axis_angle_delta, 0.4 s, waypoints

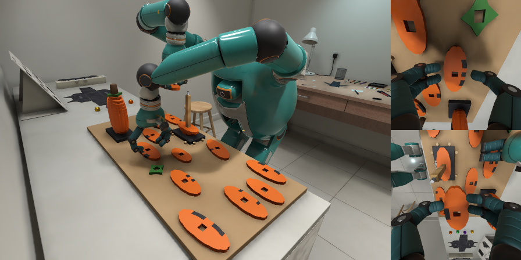R 442 10 1009, 1 -15 -99, 100 5 0, 38, tips 0 -29 130, 12 25 130, -12 28 131. L 580 77 847, 1 -14 -99, 100 0 1, 51, tips 0 35 132, 12 -33 132, -12 -33 133. Base. Camera 853 632 1206, -57 -69 -44, -77 63 1

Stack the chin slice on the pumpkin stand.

right position: -0.8 2.6 -0.4; rotation: 0.13 -0.04 -0.99 2.7; gripper: 2.4; thumb: 0.0 1.2 -0.5; index: 0.0 -0.8 -0.3; middle: 0.0 -1.0 -0.4
left position: 0.0 0.0 -0.3; rotation: 0.27 -0.81 -0.52 0.2; gripper: 5.1; thumb: 0.0 0.1 0.0; index: 0.0 0.0 0.0; middle: 0.0 0.0 0.0
base: 0.0 0.0 0.0
